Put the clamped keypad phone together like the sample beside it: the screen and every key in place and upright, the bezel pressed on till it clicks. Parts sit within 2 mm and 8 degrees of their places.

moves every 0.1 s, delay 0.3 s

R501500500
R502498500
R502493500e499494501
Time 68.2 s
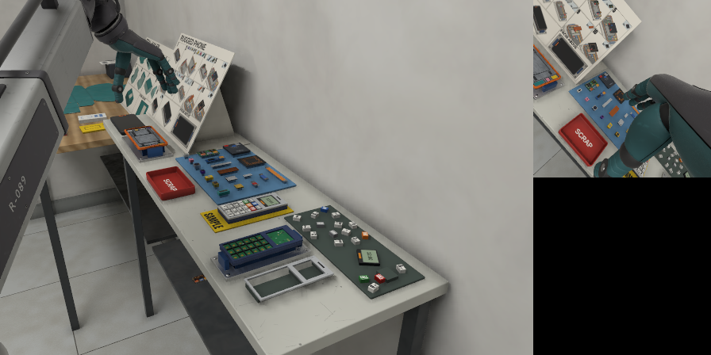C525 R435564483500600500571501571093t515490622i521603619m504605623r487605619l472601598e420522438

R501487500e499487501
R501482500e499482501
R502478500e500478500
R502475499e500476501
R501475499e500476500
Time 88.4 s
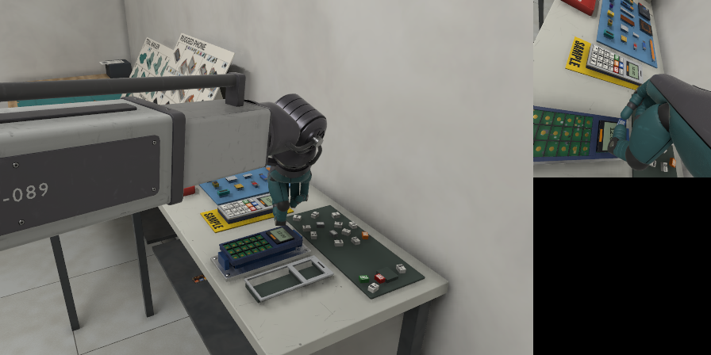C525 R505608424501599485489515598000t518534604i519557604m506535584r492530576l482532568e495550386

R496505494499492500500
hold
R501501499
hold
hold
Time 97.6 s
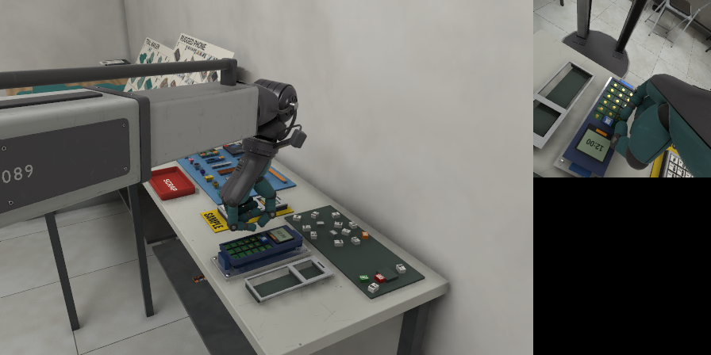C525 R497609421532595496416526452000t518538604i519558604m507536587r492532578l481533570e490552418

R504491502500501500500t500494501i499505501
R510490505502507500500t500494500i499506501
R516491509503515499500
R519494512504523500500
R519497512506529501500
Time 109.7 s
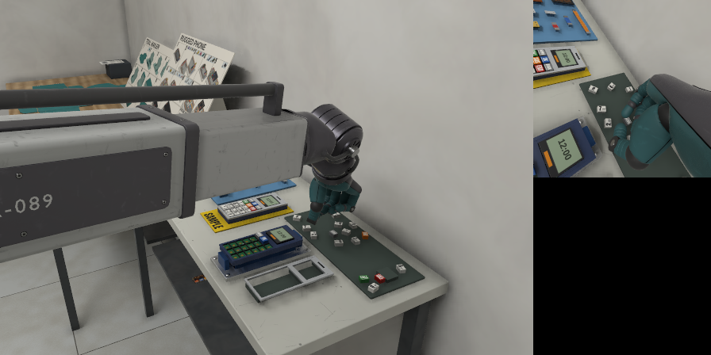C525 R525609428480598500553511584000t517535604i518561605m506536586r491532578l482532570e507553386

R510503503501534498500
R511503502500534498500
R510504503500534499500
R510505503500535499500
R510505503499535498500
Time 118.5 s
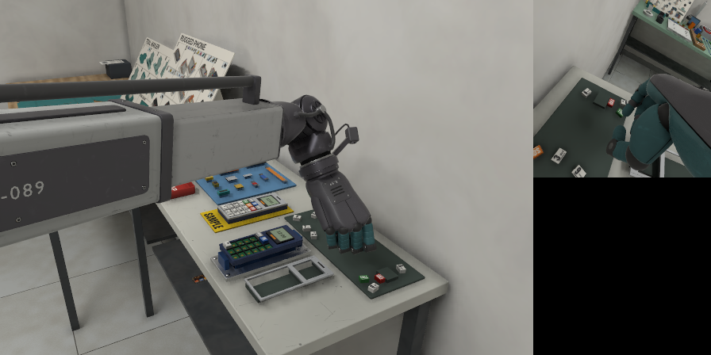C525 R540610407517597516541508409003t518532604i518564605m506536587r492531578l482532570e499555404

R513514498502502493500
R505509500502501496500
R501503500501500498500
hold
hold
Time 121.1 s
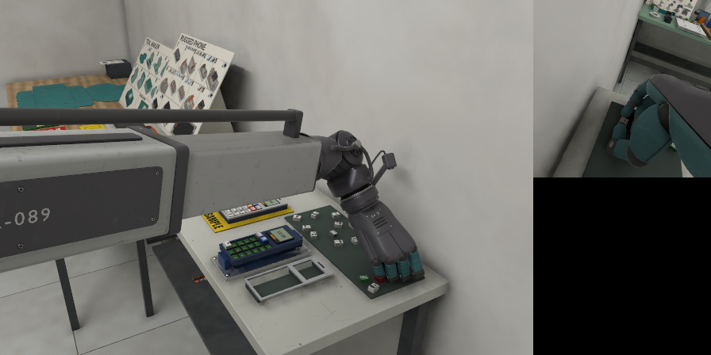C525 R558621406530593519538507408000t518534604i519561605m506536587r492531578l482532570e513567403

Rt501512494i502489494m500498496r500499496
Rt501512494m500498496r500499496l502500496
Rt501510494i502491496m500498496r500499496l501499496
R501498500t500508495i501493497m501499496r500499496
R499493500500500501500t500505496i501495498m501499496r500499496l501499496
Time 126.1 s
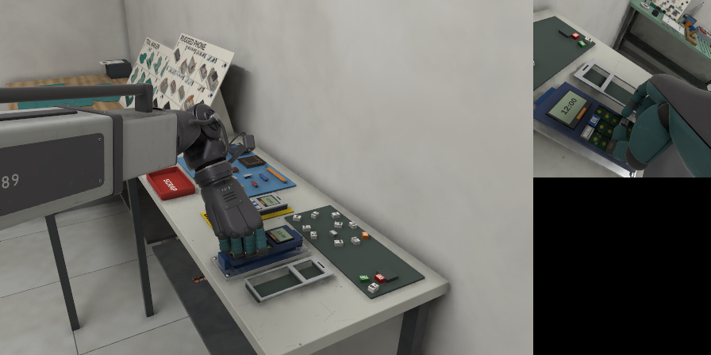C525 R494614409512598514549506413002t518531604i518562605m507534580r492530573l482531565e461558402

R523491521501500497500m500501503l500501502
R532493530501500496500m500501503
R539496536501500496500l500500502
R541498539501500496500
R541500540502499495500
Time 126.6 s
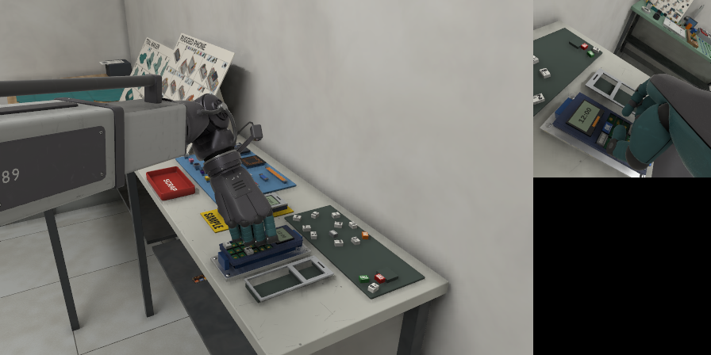C525 R499610415514598515550506413002t518532604i518564605m507535585r491531577l482532568e465555407

R542503539502499495500
R541506538502500496500
R536509535502500496500l501500501
R529512528502499495500
R519514517502499495500
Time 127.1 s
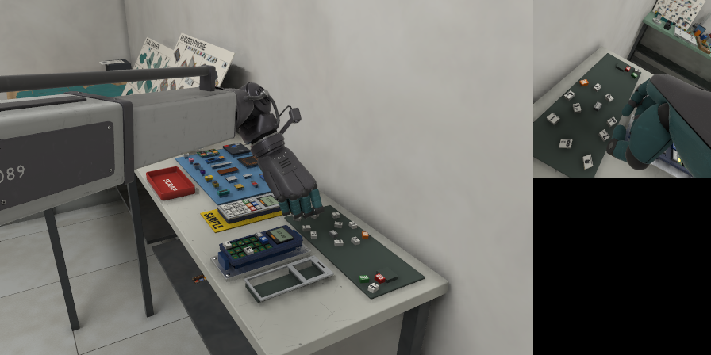C525 R521609436521596516550504414003t518532604i518564605m507536586r491532578l482532570e482557428

R510514508502500496500
R504509502501500497500
R501503500
hold
hold
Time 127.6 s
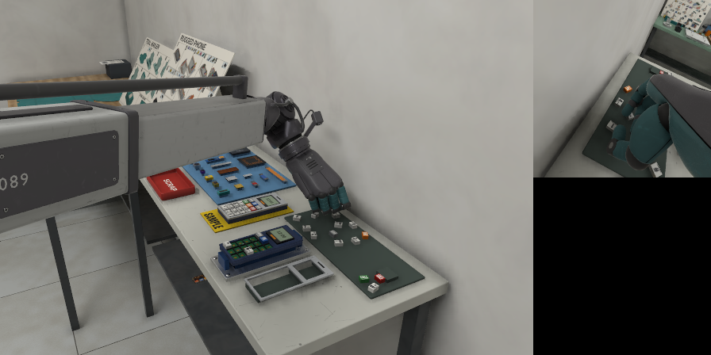C525 R535616450528594519551502414003t518532604i518564605m507536586r491532578l482532570e492564441

R504504501
R506508503500501500500
R505508503
R502507501
R501504499
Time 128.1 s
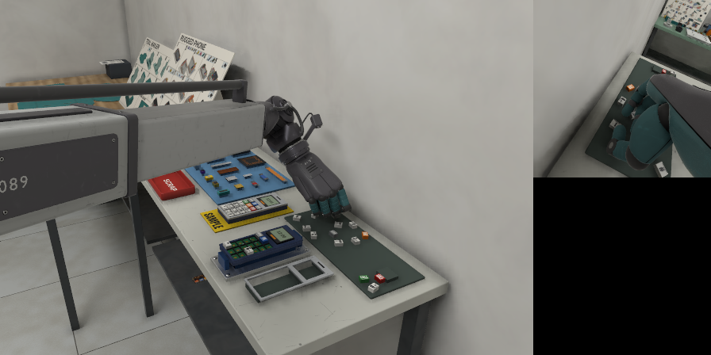C525 R535617450529594519551501414003t518532604i518564605m507536586r491532578l482532570e492566441

hold
hold
hold
Rt500503500i501496499
Rt500505500i501495499
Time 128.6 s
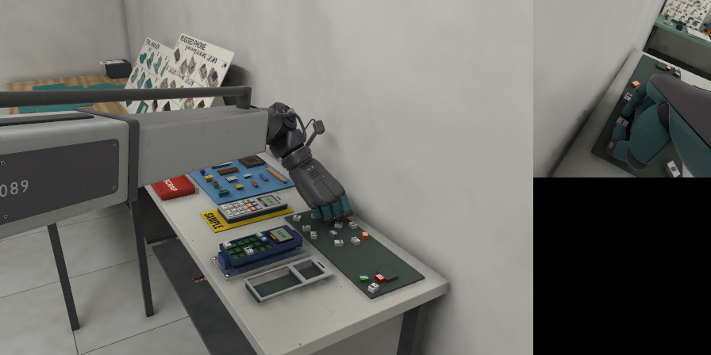C525 R536620451530594519550501413003t518532604i518564605m507536586r491532578l482532570e493569442

Ri501495499
Ri500496499
hold
Rt500501500
R501500500t500501498i501497498
Rt500502497i501496497m500499497r500499496l501500498
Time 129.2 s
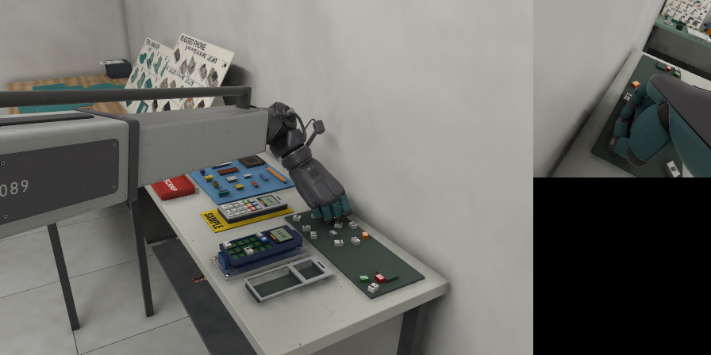C525 R536620451530594519550501413000t518537604i519558604m507536586r491532578l482532570e493568442

R501498500t500504497i501494497m500498496l501499496
R500494499m500498496l502499496
R499490498500496501500m500498496r500499496l502499496
R499488497500489501500t500503498i501496498m500498496r500499496l502500496
R498488495501481501500t500502498i500497499m500499496r500499496l501499496
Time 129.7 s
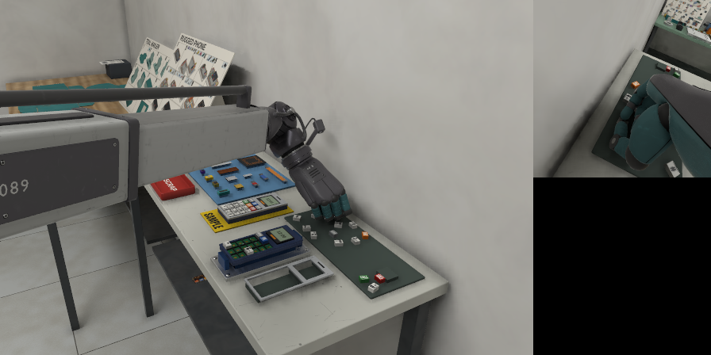C525 R536620451530594519550501413000t518537604i519557603m507535584r491531576l482531567e493568443

R496488494501474501500i500498499m500499496r500499496l500500498
R494489492501469501500m500500498r500499496
R493491491501466501500m500501499l500501501
R493492491500465501500t500501499r500500498l500501502
R493493491500465501500t500500499i500498499m500501502r500501500l500501503
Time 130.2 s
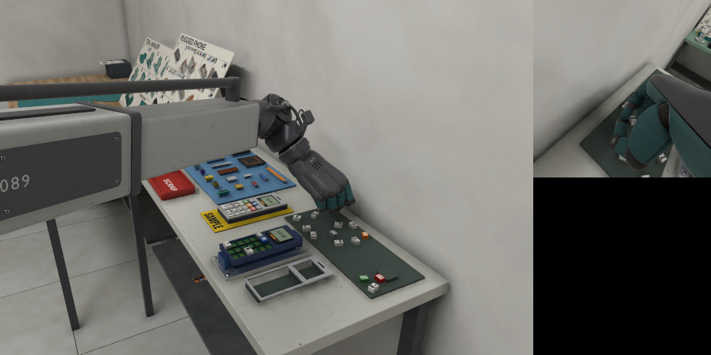C525 R534613449520594528576503435000t518537604i519556604m507533578r491530571l483530562e489562432

R492495491501465502500m500501503r500501501l500501504
R492496491500465502500i500499499m500501504r500500502l500500504
R492496492500466502500t500499500m500501503r500500502l500500504
R492497492500466502500m500501503
R492497492499465502500t500501499i500498499m500500501
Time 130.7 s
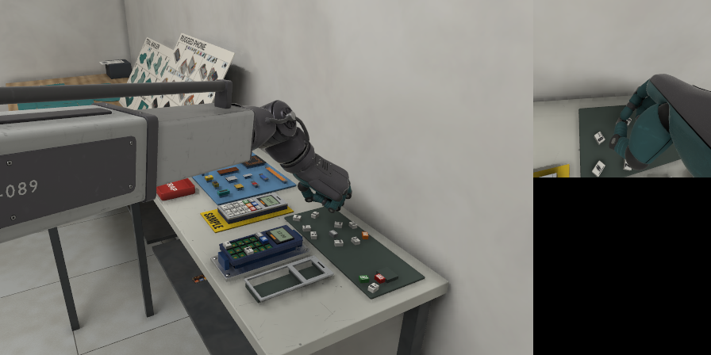C525 R529610445496594533600506496000t518537604i519556604m507534579r491530572l483531564e488558408

R492497492499465502500t500503499m500500499r500500498l501500500
R491498492499465502500t500504498i501496498m500499496r500499496l501500497
R490499493499465502500m500499496
R490499493499465502500t500502498i501496498m500499496r500499496l501500497
R491499493498465502500t500501499i500497499r500500497l501500499
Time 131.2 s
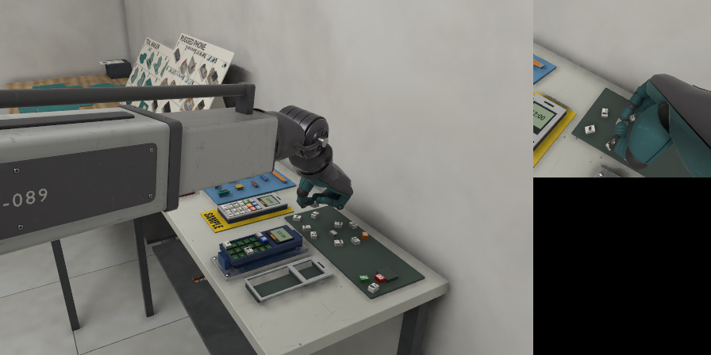C525 R523608440475594521581509558000t518537604i519556603m507535582r492530574l483531566e497555393

R490499493499464499500i500498499m499500500r500500498l501500501
R489499493501464496500m500500502r500501500l500501503
R488499493502465494500t499500499m500501504r500501502l500501504
R487499493502466493500m500501504r500501502l500501504
R487499492501465492500m500501504r500500502l500500504
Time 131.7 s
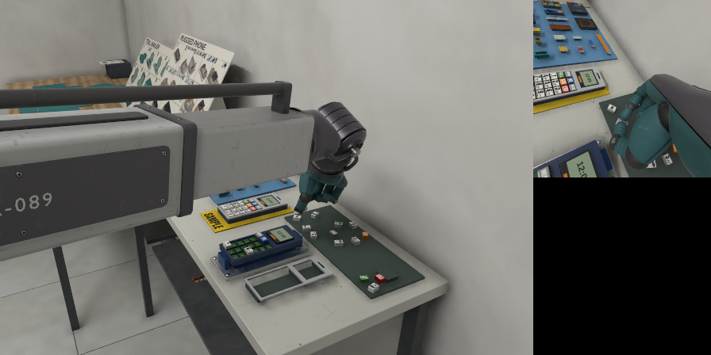C525 R517607435470595499528510596000t518537604i519556604m507534578r492529570l483531562e509554391

R487499492500465491500i500499499r500500502
R487500493498466492500m500501502
R487500492497466492500
R487500492496466492500t500501499i500498499r500500499
R487500492495466492500t501502499i501497499m500499498r500500498l501500499
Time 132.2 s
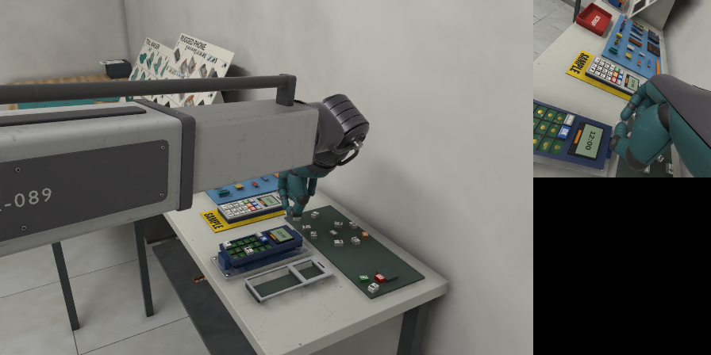C525 R510607430491599488464508593000t517536604i519556603m507535583r492530575l482531567e511552394

R487500492494467493500m500499497r500499496l501500498
R487501492493467494500m500499496
R487501491493466494500r500499497l501500498
R487501492493466494500i500498499m500500499l501500500
R487501491492466495500t499501499m500500501r499500500l500501501
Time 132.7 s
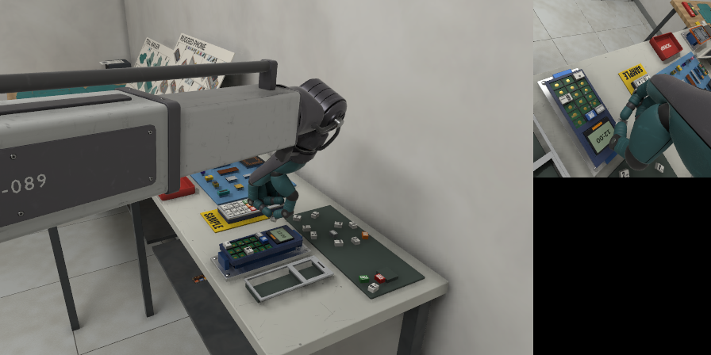C525 R503607426517597483418523553000t518537604i520556603m507534581r492530573l483531566e505549403

R488501491491466497500t499500499m500500502l500501502
R488502491491468498500i500499499m500501503r499501502l500501503
R488502491491470499500
R490503492490475502500m500501502r500500502l501500503
R491506494488482505500m500501502r500500501
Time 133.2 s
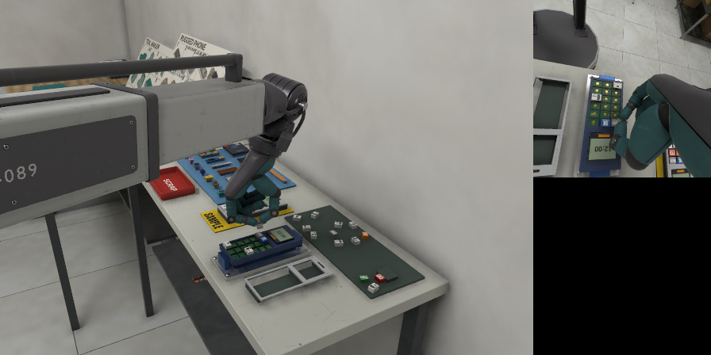C525 R497608421535593489407534490000t518537604i520556604m507534581r491530573l482531565e493549412

R494506496490489505500
Ri500498499r500500499
R501500499498499501500t500501500m500499499r500500498l500501500
R501500499499500500500l500500499
hold
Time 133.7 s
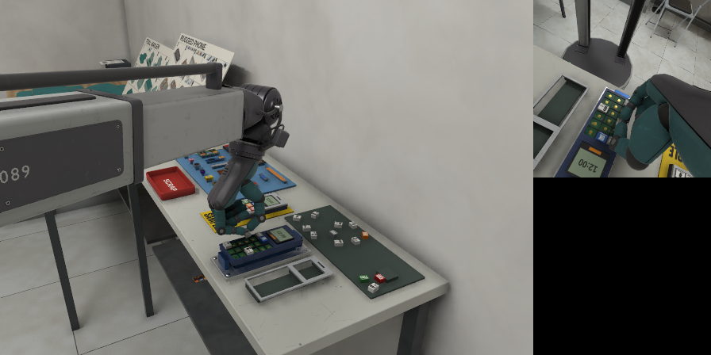C525 R492610417535593487416525452000t518537604i519556603m507536584r491531576l482531568e484553419

R501500500498501500500l501500500
R501501501495503499500
R501502501493504498500i500499500m500500501l501501501
R501502501492504498500r500500501
R501502501494503499500t500500499l500501502
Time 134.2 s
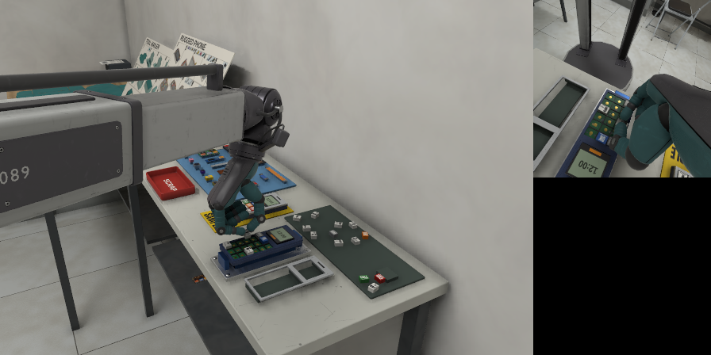C525 R492610417535592483415524452000t518537605i519556603m507535583r491531575l482531567e484554420

R501503500m499501501
R501504499i500499499
R501505499
R501504499
R500502498m500500501
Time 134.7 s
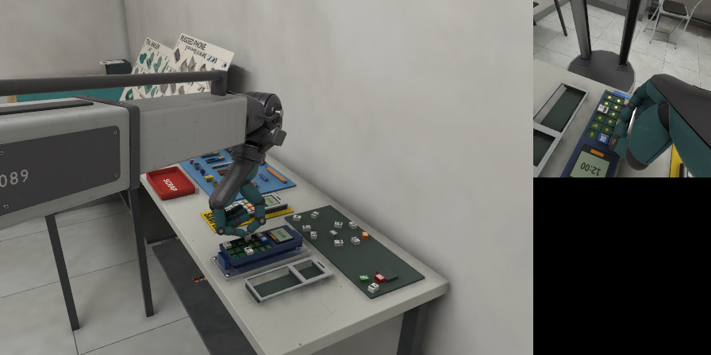C525 R492612417536589473414521454000t518536604i519556604m506535584r491531576l482532568e485558425

R500501498
hold
hold
hold
hold
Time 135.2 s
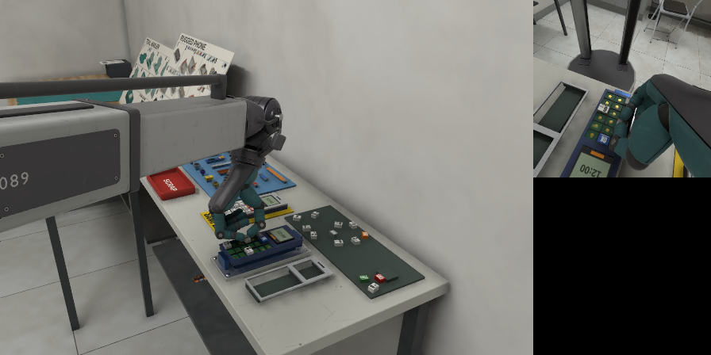C525 R492613417536589473414521454000t518536604i519556603m506535585r491531576l482532568e485559425

Rt500499500i500501500
hold
Rt500498500
Rt500497500i499504501r500500501
Rt500499500i499504501m500501501l500500501
Rt500501500l500500502
R501499499501500499500
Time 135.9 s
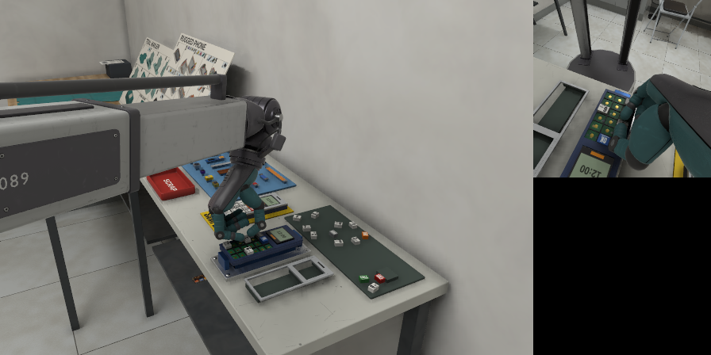C525 R492613417536589473414521454000t518535604i519556603m506535585r491531576l482532568e485559425

R502495499506500496500
R504492499511501494500
R509491501511507495500
R513492503510514497500
R516495505510522500500
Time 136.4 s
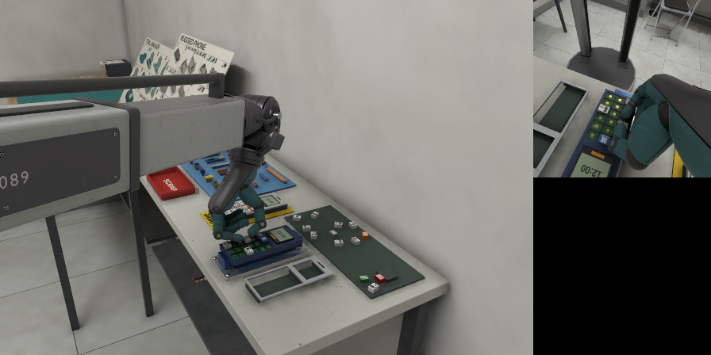C525 R492612417539589476414525455000t518535604i519560604m506536586r491531578l482532570e483557423

R517497505511528503500
R518497505511529504500
R518497504510529505500
R518498504510530505500
R518499505510530505500
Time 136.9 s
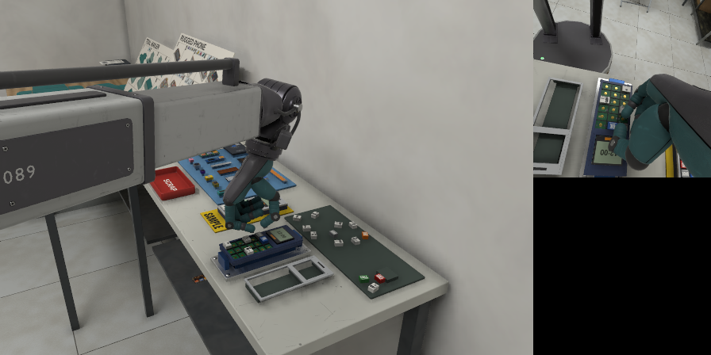C525 R499609419536592482407535491000t518535604i519560604m506536586r492531578l482532570e493551414

R518499505509530506500
R518500504508530507500
R518500504508530507500
R518500504508530507500
R518501504507530507500
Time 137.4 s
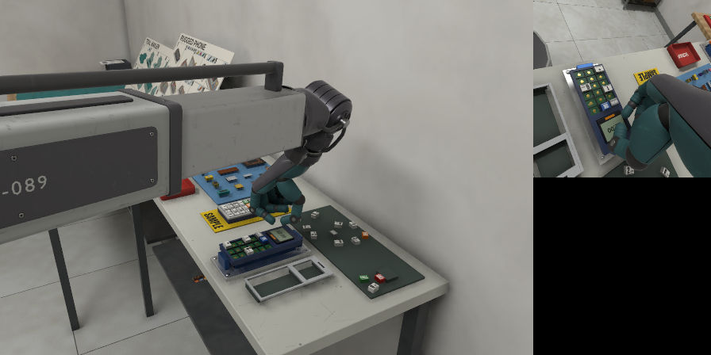C525 R507608422516597483416522549000t518535604i519560604m506536586r492531578l482532570e508550402

R517502504506530508500
R517502504505530508500
R517502504503531508500
R518502504502531508500
R517503504500531508500
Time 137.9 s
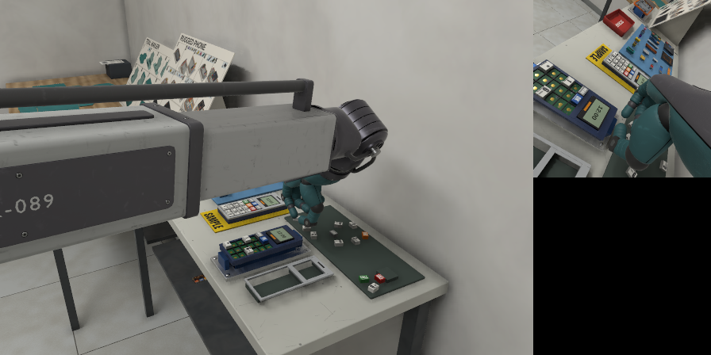C525 R516608425494600492456504590000t518535604i519560604m506536586r492531578l482532570e517553389

R516504504498532508500
R516504504498532506500
R515505504499532503500
R514506504500532500500
R513507504500530498500
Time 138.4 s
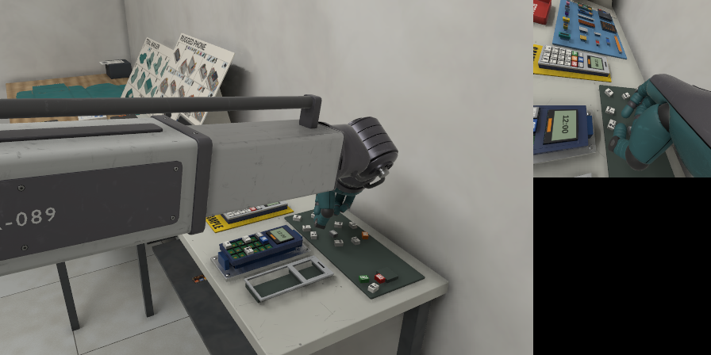C525 R525609428476597502514501599000t518535604i519560604m506536586r492531578l482532570e518556383

R511509504500527497500
R509512503500522497500
R505514502500515498500
R502509501500508499500
R501503500
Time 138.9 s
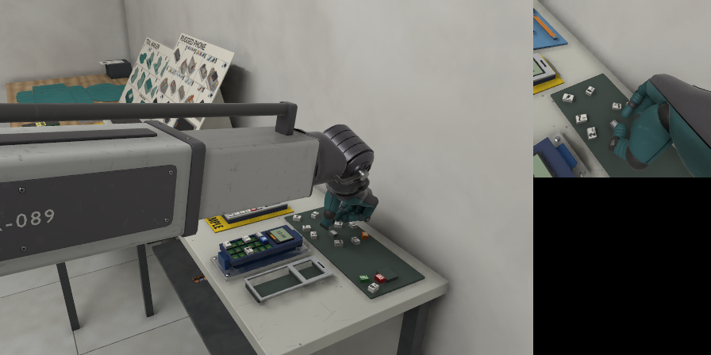C525 R533613431479597515566502575000t518535604i519560604m506536586r492531578l482532570e509559384

hold
hold
R498505503t500497500i500503501
R496508505500501500500
R498509504
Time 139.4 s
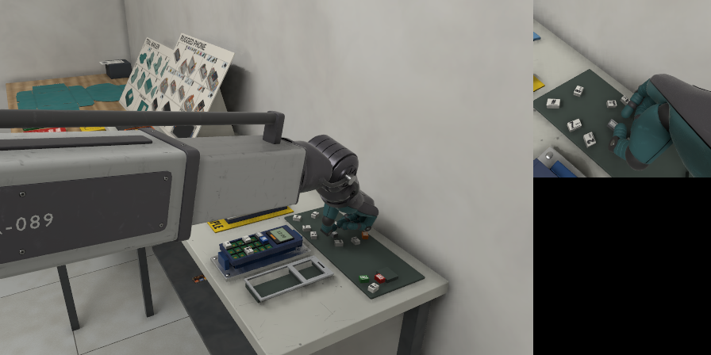C525 R534616431483597518576501565000t518535604i519560604m506536586r492531578l482532570e506562385

R500508501
hold
hold
hold
Rt500504500i500496499
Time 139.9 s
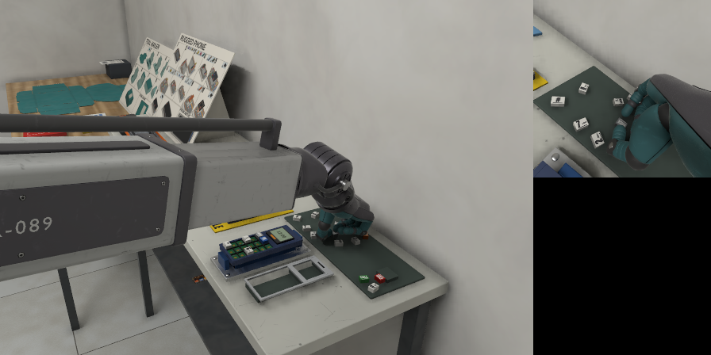C525 R533620433484597518577501564003t518532604i519563605m506536586r492531578l482532570e505566386

Rt500505500i500495499
hold
hold
hold
Rt500504496i501493496m500499499r500500499l501500499
Rt501509493i503488492m500498496r500499496l502499496
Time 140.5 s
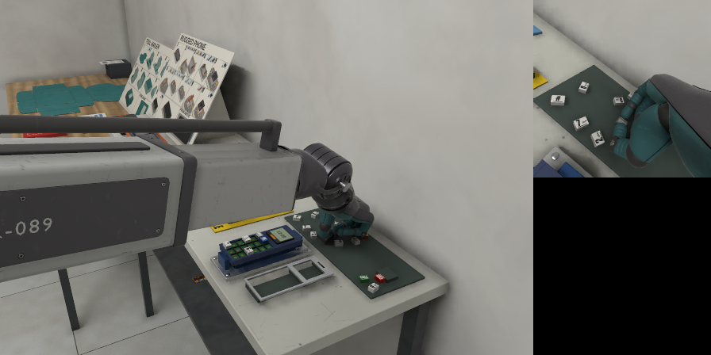C525 R533620433484597518577501564000t518536604i519559604m506536586r492531578l482532570e505566386

Rt501505496i502493496
Rt501506497i501494497m500498496r500499496l502499496
Rt500504498i501496498m500498496r500499496l502500496
R500499500t500503498m500499496r500499496l501500496
R500495500t500502499i501497499m500499496r500499496l501500497
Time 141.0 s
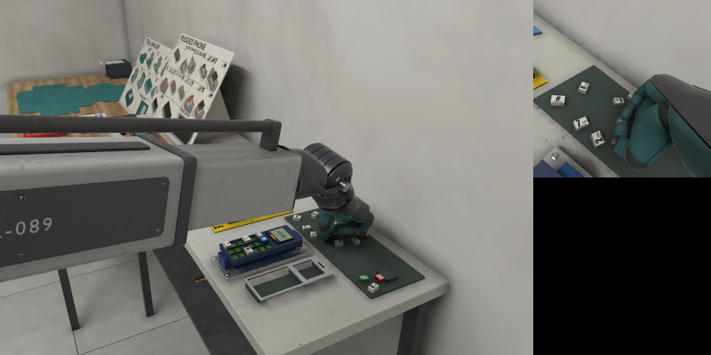C525 R533620433484597518577501564000t518537604i519556603m506535583r492530575l483531567e505566386

R500491500500496500500i500498499m500499496r500499496l500500498
R500487500499489500500t500501498m500500497r500500497l500501500
R499487498498481501500m500500499l500500501
R496488497498474501500m500501501l500500502
R495488497498469501500t499500499i500498499m500501502r500501500l500500503
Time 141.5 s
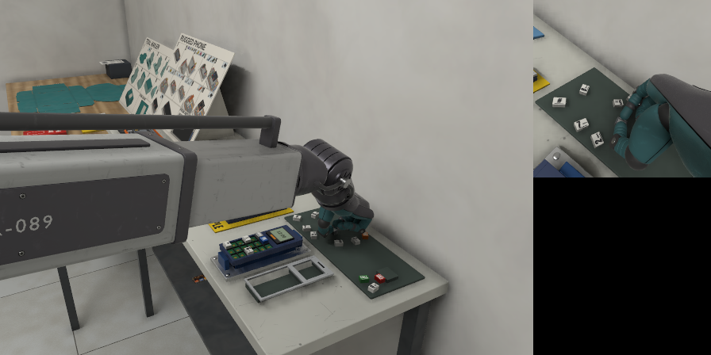C525 R532618433483597517575501566000t518537604i520556603m506533578r492529570l484531561e505564386

R493490496497467502500m500501502r500501501
R491491495497467501500t499501500
R490493494498467499500t500502499i500497498r500500499
R489495493499467497500t501503499m500499499r500500497l501500500
R488495493500468495500m500499498l501500499
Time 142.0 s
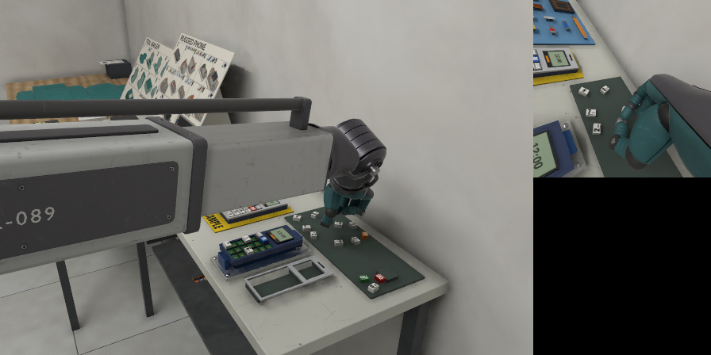C525 R529611431477597503534505594000t518537603i519557603m506534578r492530571l483531563e516557386

R487496493500468494500t500502499i500497499
R486497493499467494500t499501499i500498500m500501500r499500499l500500501
R486498492498468494500m500501502r499500500l500500502
R487499492497468494500m500501503r499500502l500501503
R487499492496468494500t500500499i500499499m500501504r500500502l500501504
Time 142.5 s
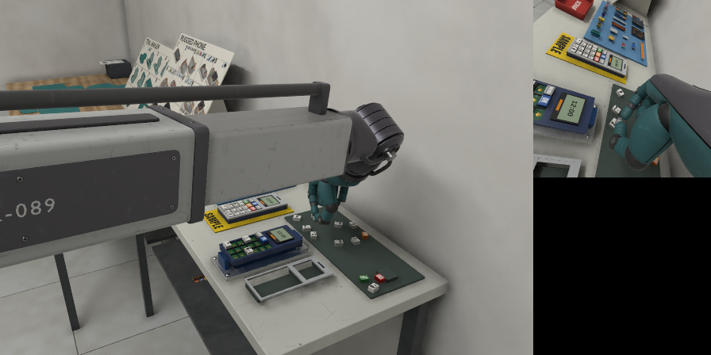C525 R523608427489599490473506596000t518537604i519556603m507533577r492530570l483531562e521553390

R487499492495468494500m500501504r500500503
R487499492495468495500l501500504
R486499493494468496500m500501503r500500502
R487500492494468497500
R487501492494468498500l500501501
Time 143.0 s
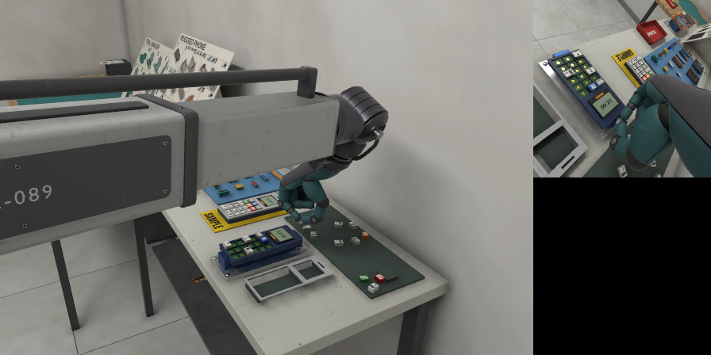C525 R516607422509598485424517563000t518537604i519556604m507534581r492530573l482531565e517550398

R487501491493468499500t500501500i500498499r500500499
R487501491493468500500m500500499r500500498
R488502492494469500500m500499499l501500500
R488503492494470500500
R489505492496475500500i500499499
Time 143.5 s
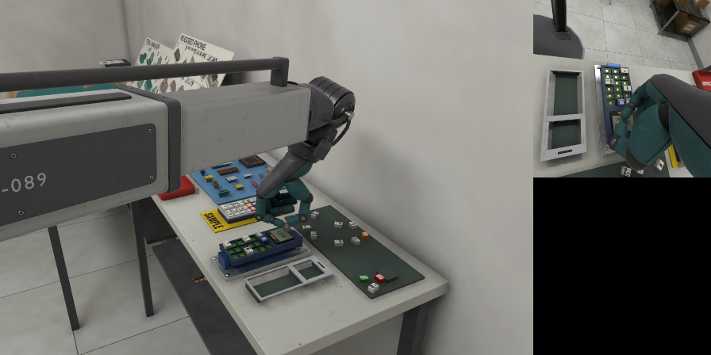C525 R509607418524596486403525505000t518537604i519556604m507535583r492530575l482532567e508549408

R490507492498482500500m500500501
R493506494499489500500t500500499r499500500l500500501
R498503497500495500500r500500501
Ri500499500m500501501l500501502
hold
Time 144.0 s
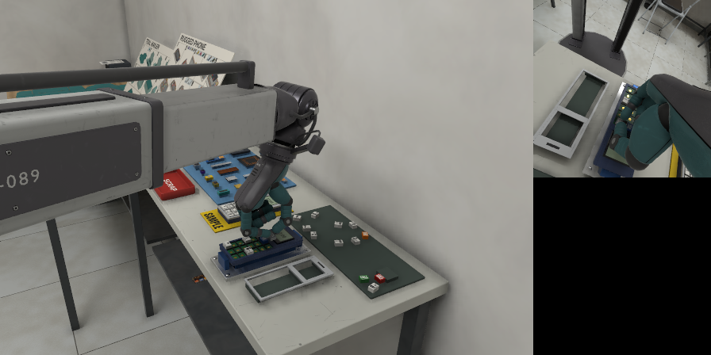C525 R502609414530595494413524457000t518537604i519556603m507534583r492530574l482531567e496552412

Rt500502499r500500499
R501501500498501499500i500498499m500500499r500500498l501500499
R501501501494502498500t500501499
R501502502492502498500i500498499
R501502502492502498500
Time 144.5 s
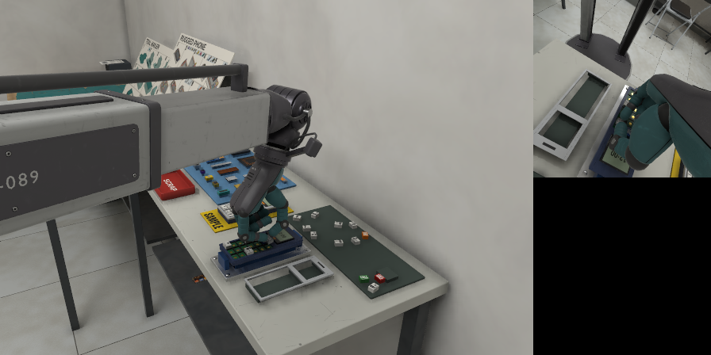C525 R502610413530595495415524453000t518537604i519556604m507535584r492530576l482532568e494552412

R501502501494502499500l500500501
R501504500m500500501r499500500
R501505499t500500501i500499499r499500501l500500502
R501504499
R500503499m499500501
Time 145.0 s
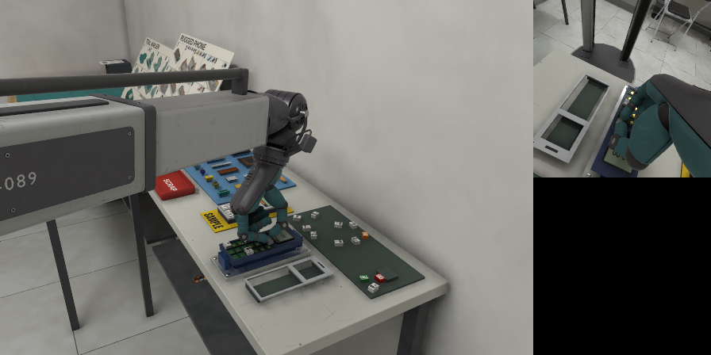C525 R502611413533593482415521453000t518537604i519556604m507535583r492530575l482532567e494555418

R500502498t500500499
Ri500499499
hold
hold
Ri500499500
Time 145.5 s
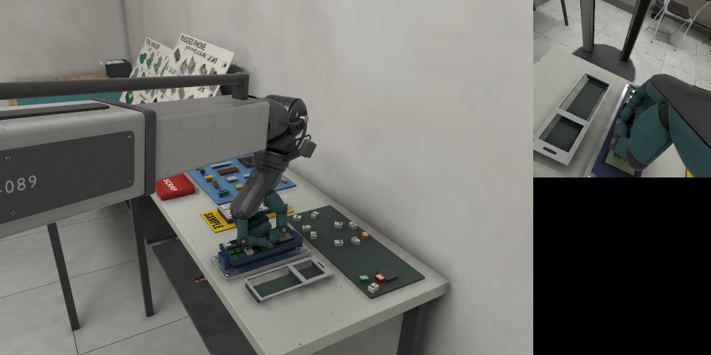C525 R502613413533593482414521453000t518537605i519556603m506535584r491531576l482531568e494557418

Ri500500501
Rt500499500i500501500
Ri500501500
Rt500498500i500502500
Rt500498500i499504501m500500501r500500501l500500501
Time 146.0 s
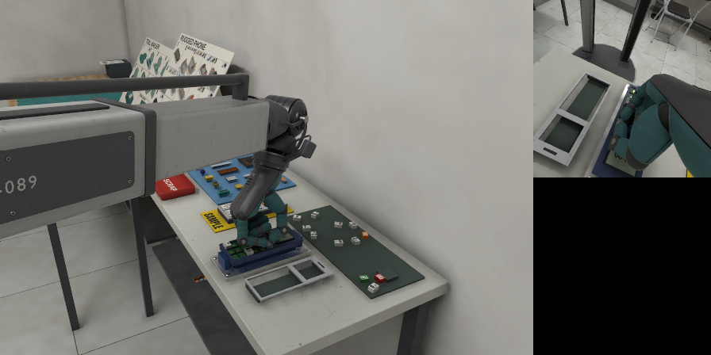C525 R502613413533593482414521453000t518536604i519556604m506535584r491531576l482531568e494557418

Rt500499500m500501502l500501502
Rr500501501
R501498500501500500500t500501500r500501501
R501494501502500499500
R502491504504504497500l501500501
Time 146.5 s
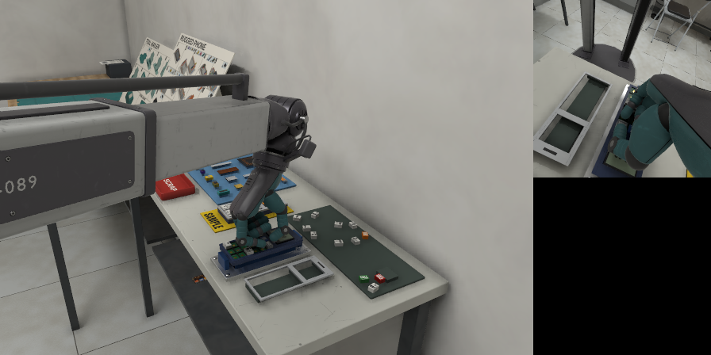C525 R502613413533593482414521453000t518534604i519560604m506535585r491531577l481531569e494557418

R504492506508510496500
R505494508509518496500
R505496509509526498500
R505497510509531500500
R506498509509533502500
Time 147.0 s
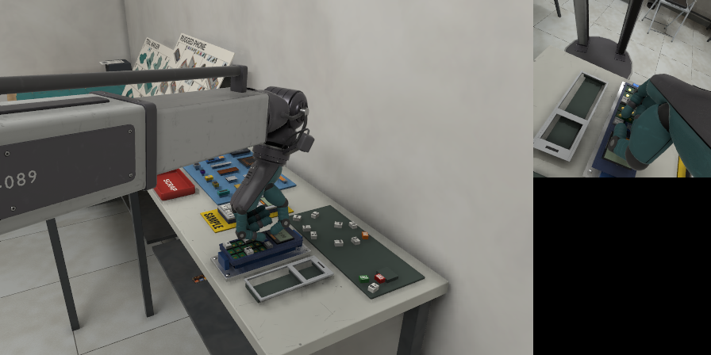C525 R502610415535592486412528461000t518535604i519560604m506536586r491532578l482532570e494553416

R507498509509534503500
R507498510508534503500
R506499510507533504500
R507499510507533505500
R507499510507534506500
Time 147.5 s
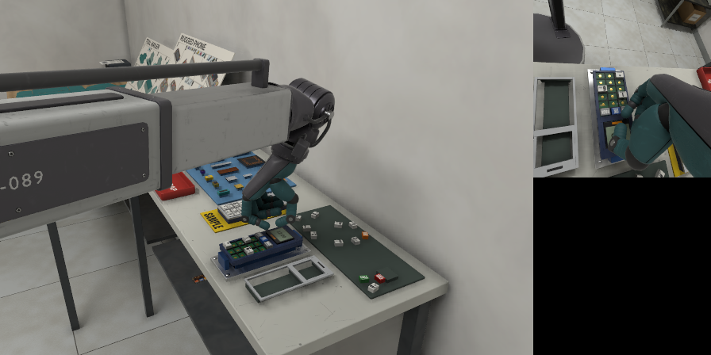C525 R505608420526595482407529521000t518535604i519560604m506536586r491532578l482532571e503550408

R507500509506534506500
R507500509504534507500
R507501509503534507500
R506501509502534507500
R506501509501534507500
